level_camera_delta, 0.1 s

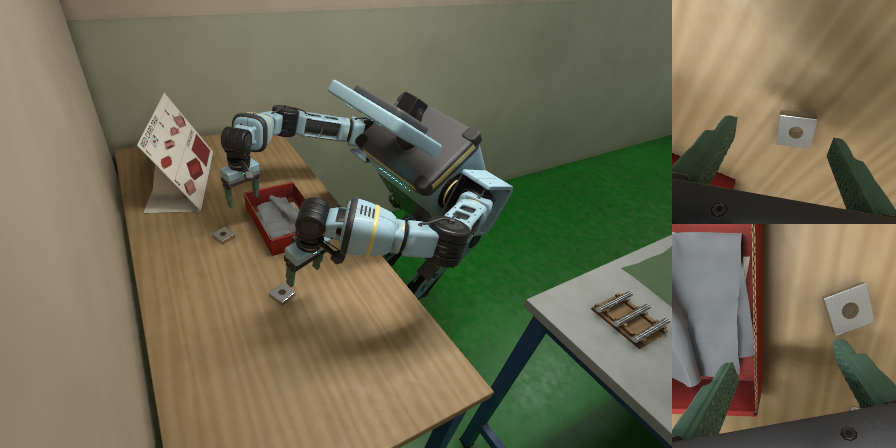R -253 768 1053, 1 100 0, -73 0 -68, 84. L -37 766 730, -10 99 11, -70 1 -71, 80. Base. Camera 1688, 4 63 77, 100 -6 0

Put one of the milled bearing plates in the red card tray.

R479505478499493501500 L479511507499494501503 B500500500
